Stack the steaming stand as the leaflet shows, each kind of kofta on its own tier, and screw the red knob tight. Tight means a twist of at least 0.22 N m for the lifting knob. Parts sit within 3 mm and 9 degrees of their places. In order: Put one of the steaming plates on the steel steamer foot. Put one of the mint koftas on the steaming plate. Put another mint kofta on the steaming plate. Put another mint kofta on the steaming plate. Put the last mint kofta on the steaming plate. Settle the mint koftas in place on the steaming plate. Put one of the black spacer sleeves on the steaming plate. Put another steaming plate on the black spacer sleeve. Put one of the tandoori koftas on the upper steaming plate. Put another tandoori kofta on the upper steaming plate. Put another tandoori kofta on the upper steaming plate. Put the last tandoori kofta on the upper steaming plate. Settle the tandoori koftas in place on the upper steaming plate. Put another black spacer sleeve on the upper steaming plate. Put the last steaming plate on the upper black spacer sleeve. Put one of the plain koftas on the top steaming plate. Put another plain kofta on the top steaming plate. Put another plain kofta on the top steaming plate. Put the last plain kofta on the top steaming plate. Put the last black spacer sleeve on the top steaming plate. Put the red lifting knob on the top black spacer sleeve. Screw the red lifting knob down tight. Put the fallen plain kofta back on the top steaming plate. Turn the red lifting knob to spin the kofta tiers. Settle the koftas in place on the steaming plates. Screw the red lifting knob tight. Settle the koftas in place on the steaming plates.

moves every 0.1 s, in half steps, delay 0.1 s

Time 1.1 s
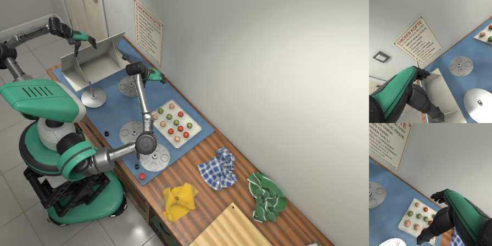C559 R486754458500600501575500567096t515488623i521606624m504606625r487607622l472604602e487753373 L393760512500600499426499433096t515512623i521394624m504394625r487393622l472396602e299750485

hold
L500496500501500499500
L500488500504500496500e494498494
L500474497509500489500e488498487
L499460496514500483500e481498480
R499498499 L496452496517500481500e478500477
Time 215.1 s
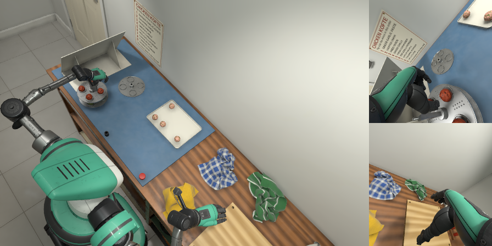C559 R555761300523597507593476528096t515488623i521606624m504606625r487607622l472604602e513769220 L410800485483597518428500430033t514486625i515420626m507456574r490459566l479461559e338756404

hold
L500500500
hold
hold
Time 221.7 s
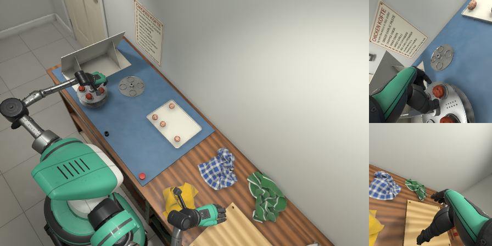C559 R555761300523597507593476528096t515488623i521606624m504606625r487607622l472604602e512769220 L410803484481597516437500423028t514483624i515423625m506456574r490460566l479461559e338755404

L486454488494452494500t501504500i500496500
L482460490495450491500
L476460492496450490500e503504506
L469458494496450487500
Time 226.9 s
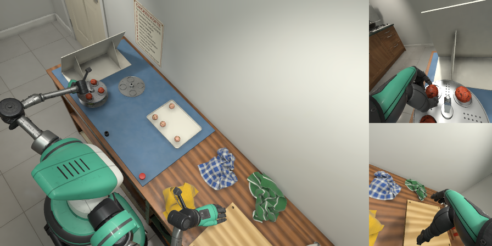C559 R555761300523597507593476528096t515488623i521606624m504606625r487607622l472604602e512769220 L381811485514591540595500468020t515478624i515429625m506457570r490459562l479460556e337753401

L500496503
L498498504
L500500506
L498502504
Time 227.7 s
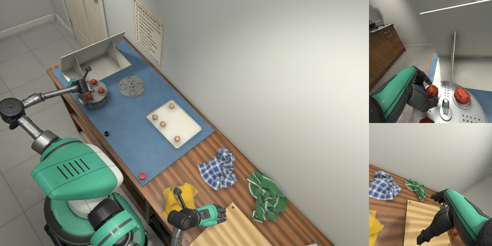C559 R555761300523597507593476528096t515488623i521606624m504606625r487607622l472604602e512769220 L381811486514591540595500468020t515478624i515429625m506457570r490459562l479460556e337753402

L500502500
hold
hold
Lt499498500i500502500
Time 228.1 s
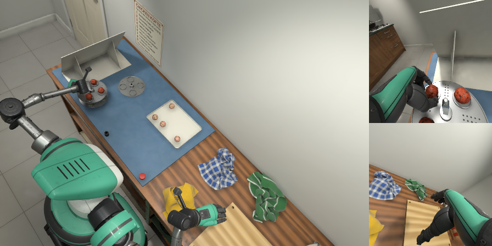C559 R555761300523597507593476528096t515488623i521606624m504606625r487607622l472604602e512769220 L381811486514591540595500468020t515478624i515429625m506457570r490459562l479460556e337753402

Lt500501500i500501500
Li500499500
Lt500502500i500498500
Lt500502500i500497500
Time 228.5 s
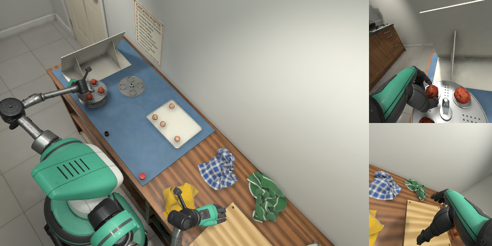C559 R555761300523597507593476528096t515488623i521606624m504606625r487607622l472604602e512769220 L381811486514591540595500468022t515479624i515428625m506457570r490459562l479460556e337753402

Lt500503500i500497500
Lt500503500i500497500m500500502r500500502l500500501
Lm500500503l500500502
Lm500500503r500500502
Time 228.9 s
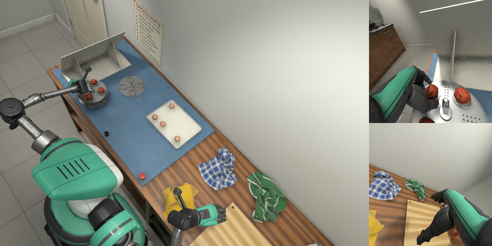C559 R555761300523597507593476528096t515488623i521606624m504606625r487607622l472604602e512769220 L381811486514591540595500468027t515482624i515424625m506457571r490459563l479460556e337753402

Lm500500503r500500502l500500502
hold
Ll500501501
Lr500501501
Ll500501501
hold
L500496500
L499480499
L499462496500504500500
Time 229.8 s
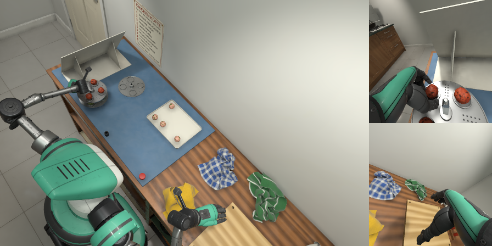C559 R555761300523597507593476528096t515488623i521606624m504606625r487607622l472604602e512769220 L381811486514591540595500468028t515483624i515423625m506457574r490460566l478461560e337753402

L497458489500512500500
L496468482500522500500
L496490473499532501500
L498506466499542501500t500503500i500497500
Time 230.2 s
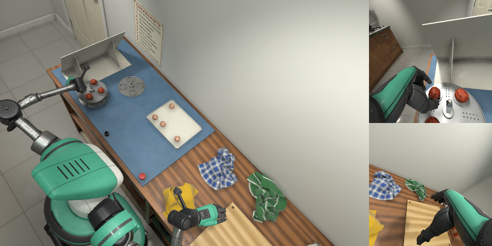C559 R555761300523597507593476528096t515488623i521606624m504606625r487607622l472604602e512769220 L381804484517591538592500461028t515483624i515423625m506457574r490460566l478461560e335750397

L505504462497546503500t500504500i500496500e475488433
L515490461497548503500i500497500
L530482465496550504500
L540484470494550506500
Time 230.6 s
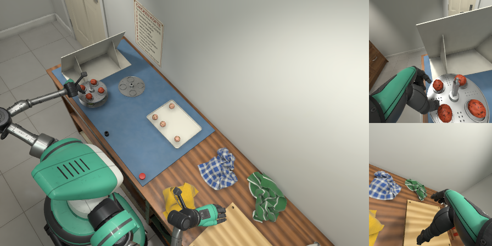C559 R555761300523597507593476528096t515488623i521606624m504606625r487607622l472604602e513769220 L382804477526592530576500435033t515486624i515420625m506457574r490460566l478461560e330748384

L547492474494548506500
L546498478497542506500
L537502484498532504500
L526502489499522501500
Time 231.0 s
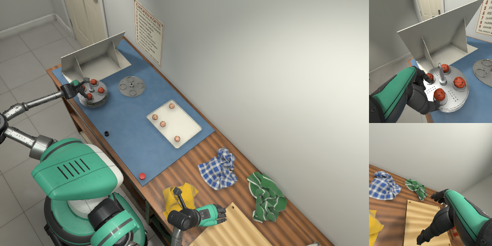C559 R555761300523597507593476528096t515488623i521606624m504606625r487607622l472604602e513769220 L391802471530594518551500414033t515487624i515420625m506457574r490460566l478461560e329747380

L514500495500512500500
hold
hold
hold
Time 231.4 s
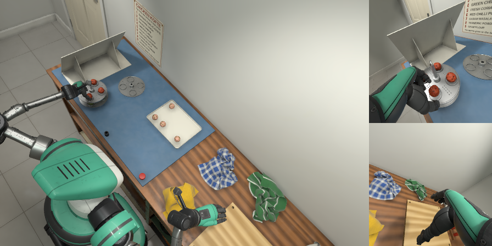C559 R555761300523597507593476528096t515488623i521606624m504606625r487607622l472604602e513769220 L395803469530594514542500409033t515487624i515420625m506457574r490460566l478461560e329748380

hold
L498510507499500499500t500498500i500501500
L497520514t500495500i500504500m500500498r500500498l501500499
L497532517t500497500i500502500m500499500r500499500l501500500
L497534514t500497500i500503500m500499500
L498532507t501500500i500501500m500500501r500500501
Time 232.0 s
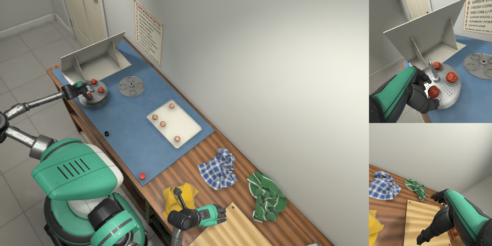C559 R555761300523597507593476528096t515488623i521606624m504606625r487607622l472604602e513769220 L394806471531594514541500409029t515483624i515423625m506456573r490460565l479461559e329748382

L500524503t501500500
Lt500501500
L500504500
hold
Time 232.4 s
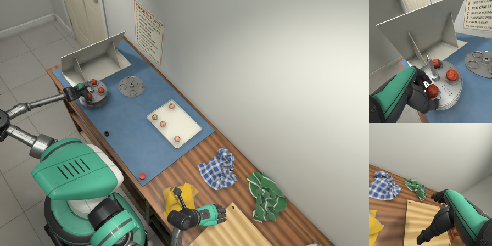C559 R555761300523597507593476528096t515488623i521606624m504606625r487607622l472604602e513769220 L394811472531594514541500409028t515483624i515423625m506456574r490460566l479461560e330749384

Lt500495500i500505500
hold
Li500505500
Lt500496500i500505500
Lt500496500i500505500
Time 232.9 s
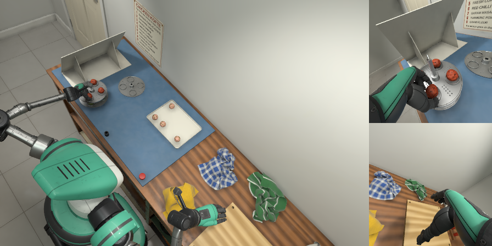C559 R555761300523597507593476528096t515488623i521606624m504606625r487607622l472604602e513769220 L394811472531594514542500409022t515479624i515428625m506456574r490460566l479461560e330749384

Lt500499500i500502500
Lt500497499i500504499m500500499r500500499l500500499
Lm500500497r500500497l500500498
Lt500495499i500505499
Lm500500497r500500497l500499498
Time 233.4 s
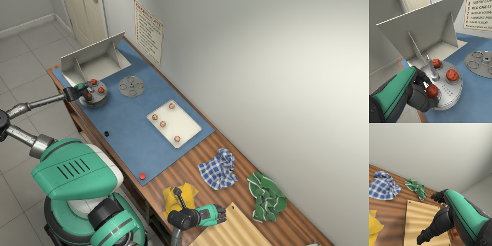C559 R555761300523597507593476528096t515488623i521606624m504606625r487607622l472604602e513769220 L394811472531594514542500409020t515478624i515430625m506456573r490460565l479461559e330749383

Lr500499498l500499498
Lt500496500
L500498500
hold
L500496500
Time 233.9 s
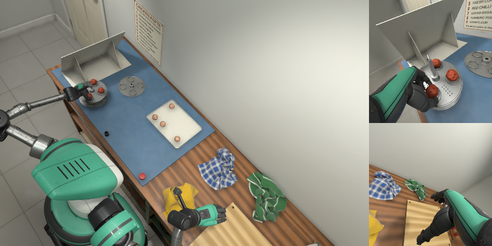C559 R555761300523597507593476528096t515488623i521606624m504606625r487607622l472604602e513769220 L394811472531594514542500409020t515478624i515430625m506456570r490459562l479460556e330749383

L500494500
L500494497
L500498494
L502500493
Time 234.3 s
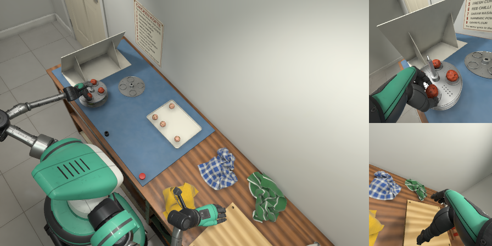C559 R555761300523597507593476528096t515488623i521606624m504606625r487607622l472604602e513769220 L394811472531594514542500409020t515478625i515430625m506456570r490459562l479460556e329749383

L502500493
L502502496
hold
hold
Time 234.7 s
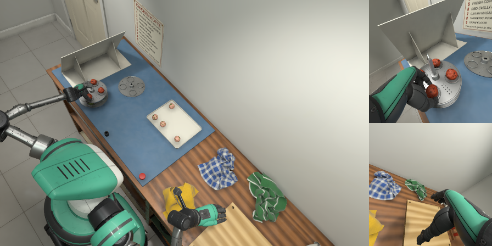C559 R555761300523597507593476528096t515488623i521606624m504606625r487607622l472604602e513769220 L394811471531594514542500409020t515478625i515430625m506456570r490459562l479460556e329748383

L500502500
hold
L500502500
hold
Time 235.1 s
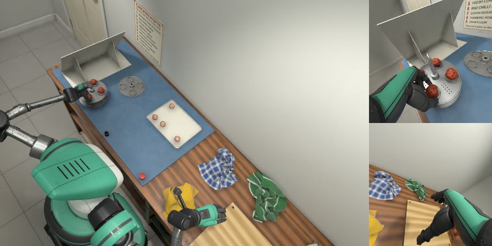C559 R555761300523597507593476528096t515488623i521606624m504606625r487607622l472604602e513769220 L394811471531594514542500409020t515478625i515430625m506456570r490459562l479460556e329748383

Lt500497500i500503500m500500499
Lt500499500i500501500m500500499
Lt500501500i500499500m500500501
Lt500501500i500499500m500500501
Lt500502500i500498500
Lt500503500i500497500
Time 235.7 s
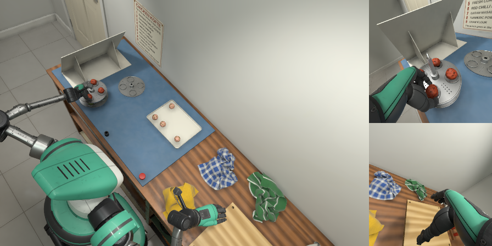C559 R555761300523597507593476528096t515488623i521606624m504606625r487607622l472604602e513769220 L394811471531594514542500409022t515479625i515429626m506456570r490459562l479460556e329748383

Lt500505500i500495500r500500501l500500501
Lt500503500m500500502r500500502l500500502
Lm500500503
Lm500500503r500500502l500500502
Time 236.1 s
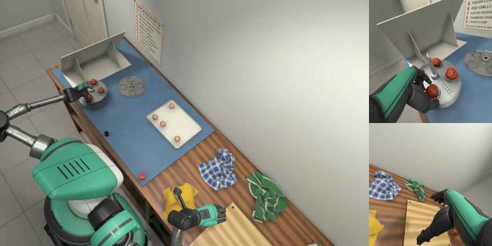C559 R555761300523597507593476528096t515488623i521606624m504606625r487607622l472604602e513769220 L394812471531594514542500409028t515483625i515424626m506457571r490459563l478460557e329748383

Lm500500502
Lr500500502
Lm500500501r500501501l500501501
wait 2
L501480499500502500500l501500500
L504464493500506500500
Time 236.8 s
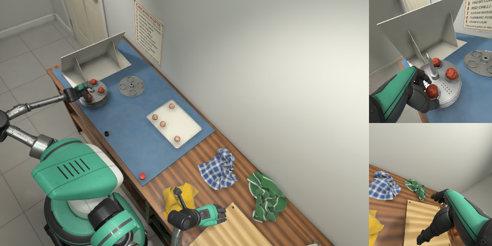C559 R555761300523597507593476528096t515488623i521606624m504606625r487607622l472604602e513769220 L394811471531594514541500409029t515484625i515423626m506457574r490460566l478461560e329748383

L510460485500514500500
L519472476500524500500
L530488468500534500500
L540506461500544500500
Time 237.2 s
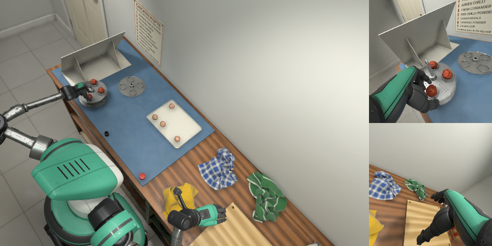C559 R555761300523597507593476528096t515488623i521606624m504606625r487607622l472604602e513769220 L397805468532594510530500405029t515484625i515423626m506457574r491460566l479461559e329748379

L546518459500548497500
L550522460500550497500
L556520466500550497500
L561516469500550497500
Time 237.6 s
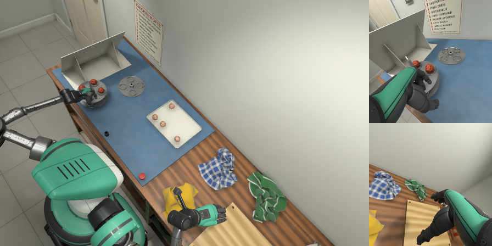C559 R555761300523597507593476528096t515488623i521606624m504606625r487607622l472604602e513769220 L407808459534594499498500400029t515484625i515423626m506457574r491460566l479461559e327749377

L561512472500550497500e499528531
L560508470500550497500
L553506469499550496500
L546508464499550496500
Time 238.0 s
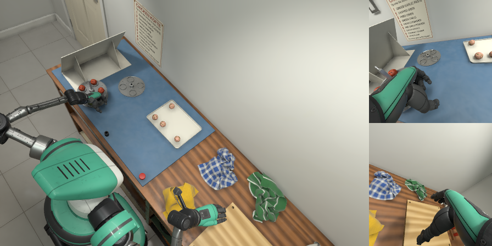C559 R555761300523597507593476528096t515488623i521606624m504606625r487607622l472604602e512769220 L419811453534593487464500407029t515484625i515423626m506457574r491460566l479461559e327754383

L535512458499552496500
L522516454497552497500
L511520448497550497500
L504524441497550497500
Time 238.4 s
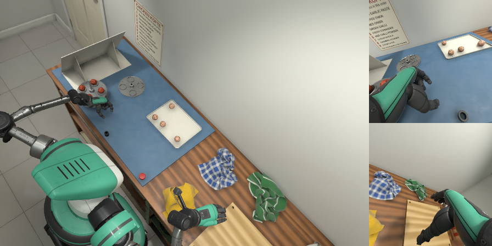C559 R555761300523597507593476528096t515488623i521606624m504606625r487607622l472604602e512769220 L425813444529592474433499425029t515484625i515423626m506457574r491460566l479461559e328760387

L500526436497550497500
L496526435499550499500
L491524439499546499500
L490522443499542499500
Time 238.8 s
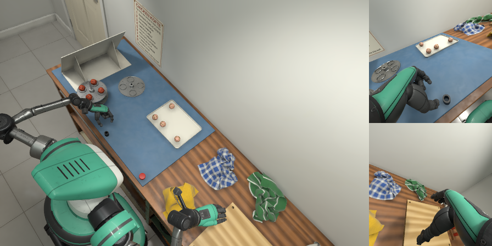C559 R555761300523597507593476528096t515488623i521606624m504606625r487607622l472604602e512769220 L425819430519591464412500452029t515484625i515423626m506457574r491460566l479461559e327765387

L492514457497532500500
L495510472497522500500
L497504486
L499502496500504500500
